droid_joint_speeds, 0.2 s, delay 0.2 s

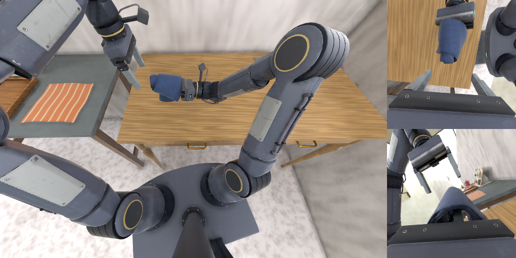R joints -6 27 -7 119 97 77 -127, 440 0 978, 22 96 16, 92 -14 -37, 7. L joints -15 26 24 66 -19 99 -65, 449 64 1043, -2 -14 -99, -98 20 -1, 99. Torso joints 349. Base. Camera 35 -17 1344, 46 -12 -88, -26 -97 0

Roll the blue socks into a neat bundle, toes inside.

[-0.06, -0.08, -0.04, 0.01, -0.16, -0.19, -0.72, 1.00, 0.00, 0.00, 0.00, 0.00, 0.00, 0.00, 0.00, 0.10, 0.000, 0.000, 0.000, 0.00]
